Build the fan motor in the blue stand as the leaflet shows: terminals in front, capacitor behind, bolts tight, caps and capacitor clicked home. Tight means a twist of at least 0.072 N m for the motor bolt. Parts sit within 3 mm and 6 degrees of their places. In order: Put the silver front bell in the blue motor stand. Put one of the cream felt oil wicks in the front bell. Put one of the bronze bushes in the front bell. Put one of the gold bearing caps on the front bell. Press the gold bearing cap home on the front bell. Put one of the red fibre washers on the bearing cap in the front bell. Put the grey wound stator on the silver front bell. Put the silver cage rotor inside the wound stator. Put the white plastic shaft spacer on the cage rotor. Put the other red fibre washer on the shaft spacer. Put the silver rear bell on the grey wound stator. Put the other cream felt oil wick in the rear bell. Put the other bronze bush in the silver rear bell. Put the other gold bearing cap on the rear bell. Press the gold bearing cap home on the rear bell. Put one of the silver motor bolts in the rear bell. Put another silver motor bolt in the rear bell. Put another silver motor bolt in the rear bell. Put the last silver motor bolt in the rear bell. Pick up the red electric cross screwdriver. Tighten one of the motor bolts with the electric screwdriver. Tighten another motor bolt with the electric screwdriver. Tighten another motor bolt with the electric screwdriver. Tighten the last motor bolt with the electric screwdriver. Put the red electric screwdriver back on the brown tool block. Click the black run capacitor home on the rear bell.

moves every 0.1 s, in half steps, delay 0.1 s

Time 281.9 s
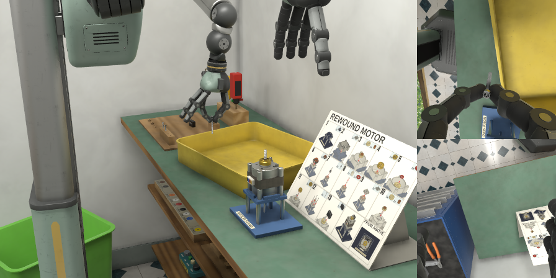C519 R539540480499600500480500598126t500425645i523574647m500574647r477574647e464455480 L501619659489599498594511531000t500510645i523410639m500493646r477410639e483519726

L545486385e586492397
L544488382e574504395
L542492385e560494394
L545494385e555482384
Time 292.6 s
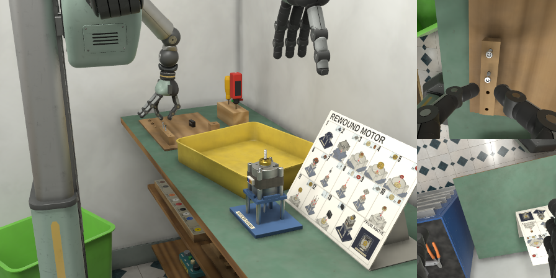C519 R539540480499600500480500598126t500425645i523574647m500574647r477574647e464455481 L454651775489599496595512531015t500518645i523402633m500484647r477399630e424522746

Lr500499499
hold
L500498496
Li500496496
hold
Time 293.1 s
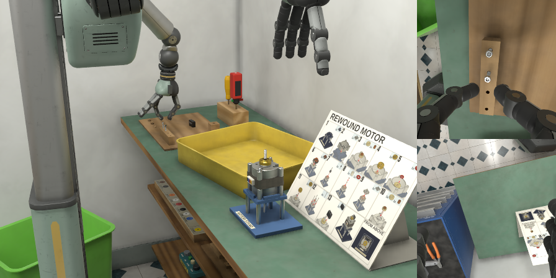C519 R539540480499600500480500598126t500425645i523574647m500574647r477574647e464455481 L454651775489599496595511531015t500518645i523402633m500484647r477398629e424522746

hold
L499514497
L499528497
L497536498i500496496
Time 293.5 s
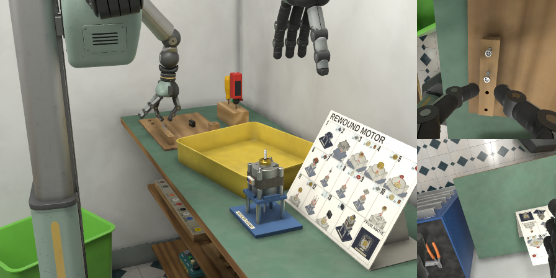C519 R539540480499600500480500598126t500425645i523574647m500574647r477574647e464455481 L454654774489599496595512530015t500518645i523403634m500484647r477398629e426524746

L496536500e518526497
L497528498500500500500
L498520496
L499508497i500496497
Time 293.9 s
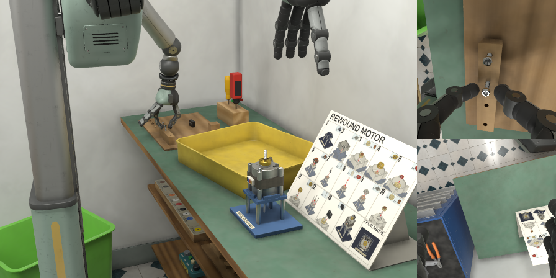C519 R539540480499600500480500598126t500425645i523574647m500574647r477574647e464455481 L454661774489599496594512531015t500518645i523403634m500484647r477398629e430528745

L497502498
hold
Li500496496
hold
L498496499i500496497
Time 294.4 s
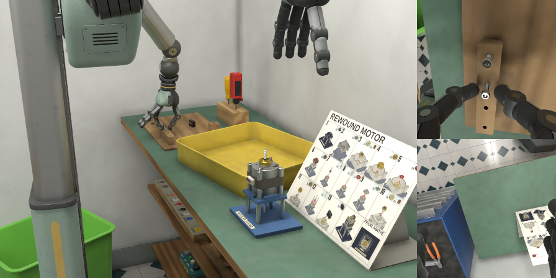C519 R539540480499600500480500598126t500425645i523574647m500574647r477574647e464455481 L454661774489599496594512531015t500518645i523401632m500484647r477398629e430528745

L497496501
hold
Li500499499
hold
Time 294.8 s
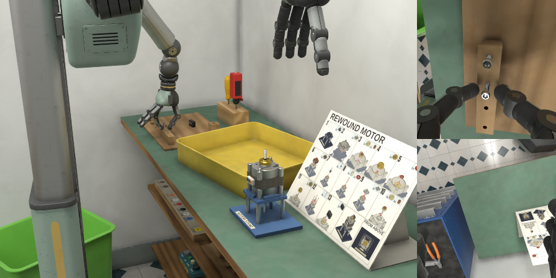C519 R539540480499600500480500598126t500425645i523574647m500574647r477574647e464455481 L454661774489599496594512531015t500517645i523398629m500484647r477398629e430528745

hold
Lt500496500m500503500
Lt500495500m500505500
Lt500495500
Lt500495500m500505500
Lt500495500m500505500
Lt500495500m500505500
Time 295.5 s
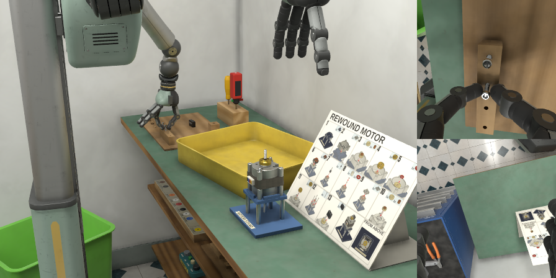C519 R539540480499600500480500598126t500425645i523574647m500574647r477574647e464455481 L454661774489599496594512531005t500512645i523398629m500490647r477398629e430528745

Lt500495500m500505500
Lt500498499m500503498
Lt500496498i500504503m500508496r500504503
L498498499t500496497i500506505m500509495r500506505
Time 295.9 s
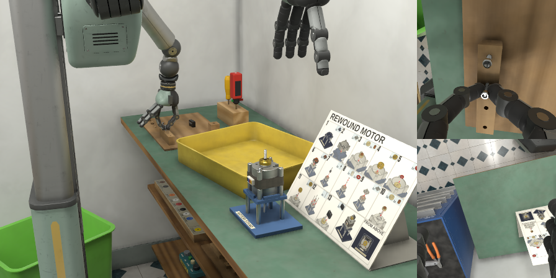C519 R539540480499600500480500598126t500425645i523574647m500574647r477574647e464455481 L454661774489599496594512531001t500510645i523398629m500491647r477398629e430528745

Lt500494497i500506505m500510496r500506505
Li500506505m500509497r500506505
Li500506505r500506505
Li500507505r500507505
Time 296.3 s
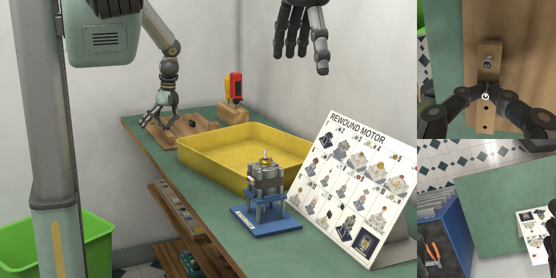C519 R539540480499600500480500598126t500425645i523574647m500574647r477574647e464455481 L454661774489599496594512531000t500509645i523405635m500492647r477405635e430528745

hold
L498488499
L498468499i500503502r500503502
L499448497i500503502m500509496r500503502
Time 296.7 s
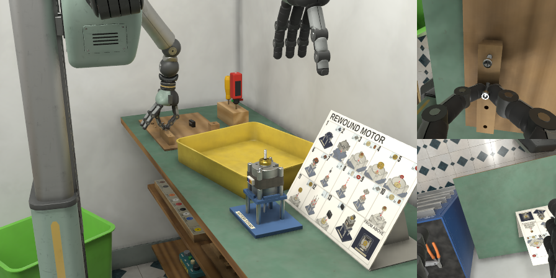C519 R539540480499600500480500598126t500425645i523574647m500574647r477574647e464455481 L454659774489599496594512531000t500509645i523411640m500492647r477411640e428526745

L498436496
L505438484
L518446462
L531454435
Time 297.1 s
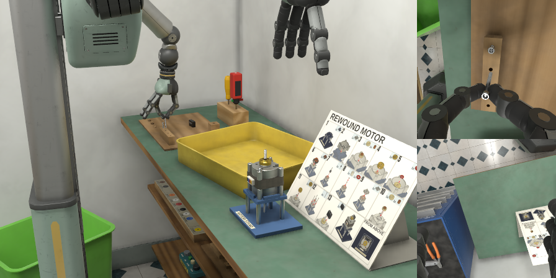C519 R538540480499600500480500598126t500425645i523574647m500574647r477574647e464455481 L455647772489599497595511531000t500509645i523413641m500493647r477413641e419520746

L545456412
L550460399
L554464388
L554468388
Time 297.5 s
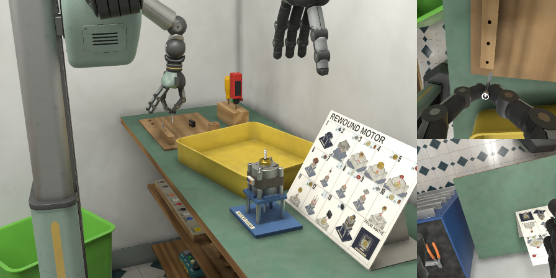C519 R539540480499600500480500598126t500425645i523574647m500574647r477574647e464455481 L463639756489599497595511530000t500509645i523413641m500493647r477413641e417519746

L556470389
L557474387499500502500
L555476386e571506502
L554476388e580502498
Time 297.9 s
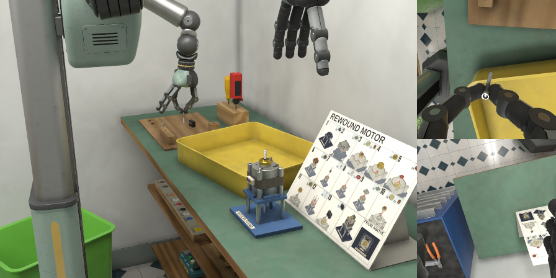C519 R539540480499600500480500598126t500425645i523574647m500574647r477574647e464455481 L477632728489599497595512530000t500509645i523413641m500493647r477413641e428520746

L556476389e585504494
L555478386
L556478385
L555478386
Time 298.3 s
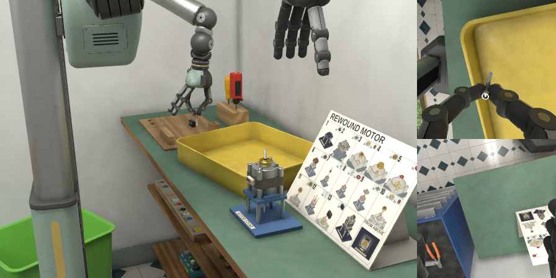C519 R539540480499600500480500598126t500425645i523574647m500574647r477574647e464455481 L488627707489599497595512530000t500509645i523413641m500493647r477413641e443521745

L555480386e614504460
L557480383e620490450
L555480386e621480437
L555480386e619478424
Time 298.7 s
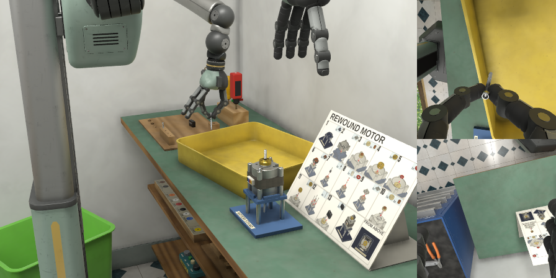C519 R539540480499600500480500598126t500425645i523574647m500574647r477574647e464455481 L502622679489599497595512530000t500509645i523413641m500493647r477413641e474520732

L555482386e605482420
L554482385e600480408
L556484385e594478400
L556484389e577490401
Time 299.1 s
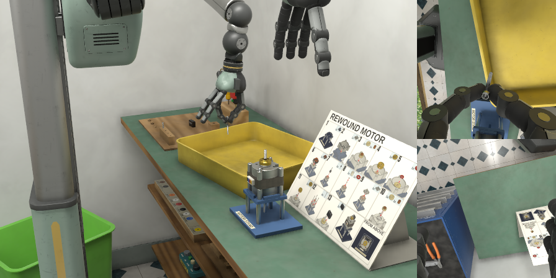C519 R539540480499600500480500598126t500425645i523574647m500574647r477574647e464455481 L515619654489599497594512531000t500509645i523413641m500493647r477413641e496515712

L553486390e568488396
Re504498500 L553486387e562478386
L554486388e552482384
L554488388
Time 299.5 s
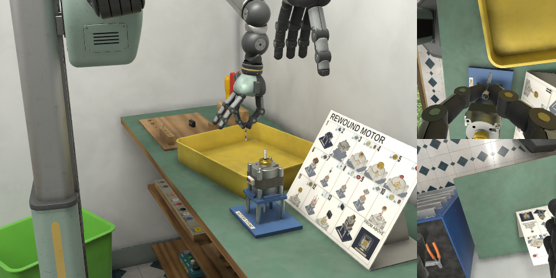C519 R539540480499600500480500598126t500425645i523574647m500574647r477574647e464455481 L527616630488599497594512531000t500509645i523413641m500493647r477413641e509512688

L554490388
L550494395
L545496404
L537502422498500499500
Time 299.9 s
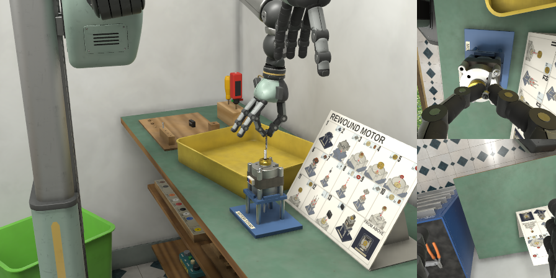C519 R539540480499600500480500598126t500425645i523574647m500574647r477574647e464455481 L538615608488599498594512531000t500509645i523413641m500493647r477413641e513513669

L527508442
L515512467
L505516487
L499514502
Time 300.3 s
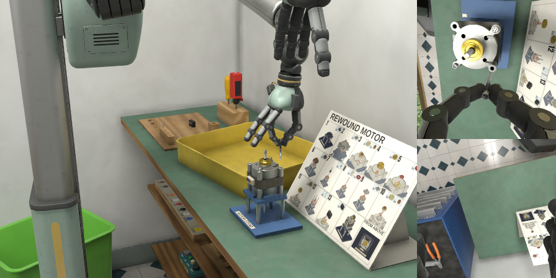C519 R539540480499600500480500598126t500425645i523574647m500574647r477574647e464455481 L545617594488599497594512531000t500509645i523413641m500493647r477413641e514516653

hold
hold
L497498501
hold
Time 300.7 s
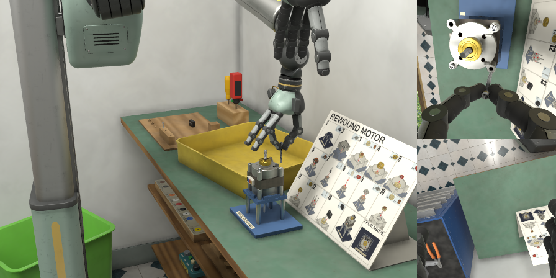C519 R539540480499600500480500598126t500425645i523574647m500574647r477574647e464455481 L545619594489599497594512531000t500509645i523413641m500493647r477413641e514517652

L497502501
L498508503499500502500
L497510505498500503500
L497508505
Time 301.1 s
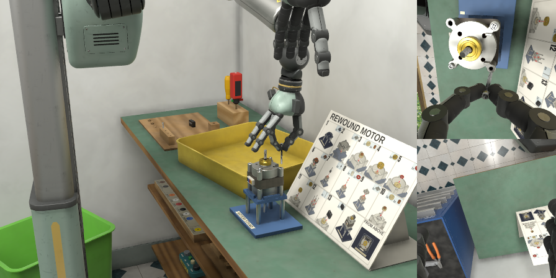C519 R539540480499600500480500598126t500425645i523574647m500574647r477574647e464455481 L545620594488599497594513531000t500509645i523413641m500493647r477413641e514518652

L496506502
hold
hold
hold
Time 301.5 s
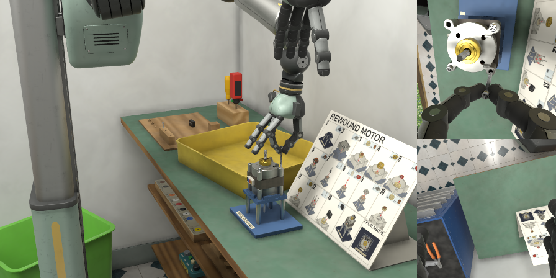C519 R539540480499600500480500598126t500425645i523574647m500574647r477574647e464455481 L545621594487599496594513530000t500509645i523413641m500493647r477413641e514519651

hold
hold
L494498506
hold
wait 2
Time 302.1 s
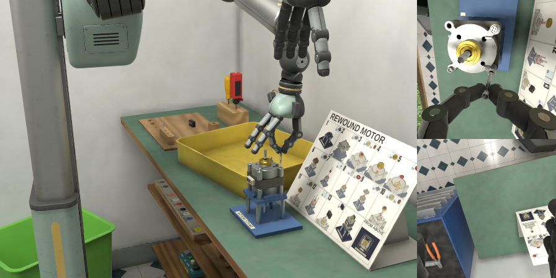C519 R539540480499600500480500598126t500425645i523574647m500574647r477574647e464455481 L545621595487599496594513530000t500509645i523413641m500493647r477413641e514519652

hold
L499500502502500501500
hold
L496500502
hold
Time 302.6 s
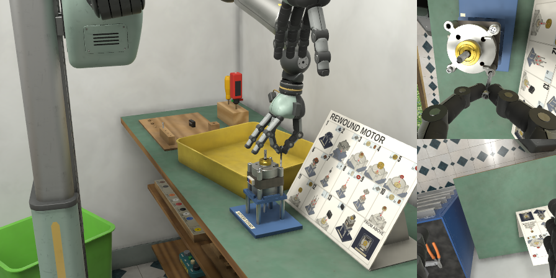C519 R539540480499600500480500598126t500425645i523574647m500574647r477574647e464455481 L545621595487599497594514531000t500509645i523413641m500493647r477413641e513519651

hold
hold
L497504501
L497512501
L496518502
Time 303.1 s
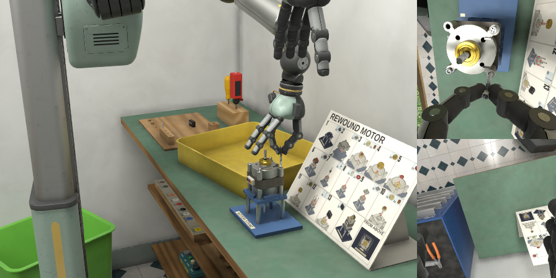C519 R539540480499600500480500598126t500425645i523574647m500574647r477574647e464455481 L545623595487599497594514531000t500509645i523413641m500493647r477413641e513520651

L496522502t500495499m500510496
L496526502
L496524502498500499500
L498518503
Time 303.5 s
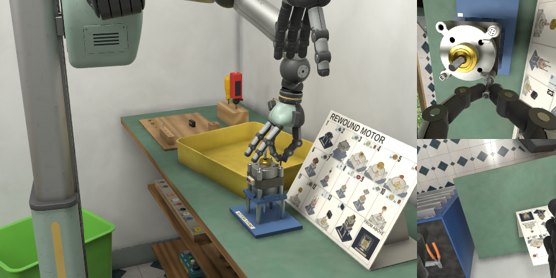C519 R539540480499600500480500598126t500425645i523574647m500574647r477574647e464455481 L545628595487599497594514530000t500510645i523413641m500493647r477413641e513524650

L498514503
L496510502
Lt500495498i500500499m500507497
Lm500508496
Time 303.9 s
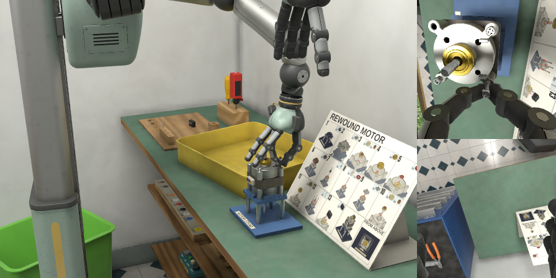C519 R539540480499600500480500598126t500425645i523574647m500574647r477574647e464455481 L545630595487599496594514530000t500509645i523414641m500494646r477413641e513525649

Li500501500
Lt500496498i500502501m500506497
Lt500499499i500501501m500502499
Lt500501500i500499500m500499500
Li500499500
Lt500501500m500499500
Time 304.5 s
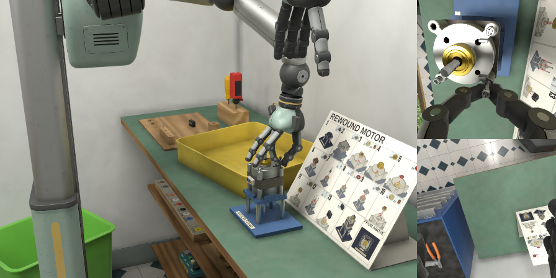C519 R539540480499600500480500598126t500425645i523574647m500574647r477574647e464455481 L545630595487599496594514530000t500510645i523414641m500493646r477413641e513525649

L496500502t500501500
Lt500504500m500497500
Lt500507500i500495496m500494500r500495497
Li500490493m500493500r500490493
Lt500503500i500488492m500496500
